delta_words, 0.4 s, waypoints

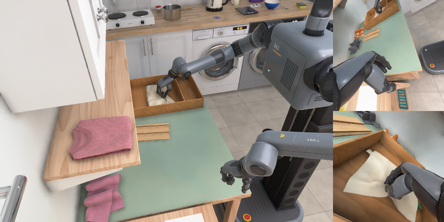R -51 856 1175, 0 100 0, -98 0 -18, 0, tips 17 44 120, 24 57 123, 6 57 123, -13 55 121. L 215 737 465, 12 98 -17, 57 -21 -80, 43, tips 17 -17 124, 26 -77 125, 6 -76 125, -13 -40 67. Base. Camera 1699, -3 64 77, 100 5 0

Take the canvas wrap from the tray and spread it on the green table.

R left 5 up 23 tipaway 0t503515493i499488496m500497499r500500500 L right 0 close 1t500500500i500500500m500500500r500500500 B500500500
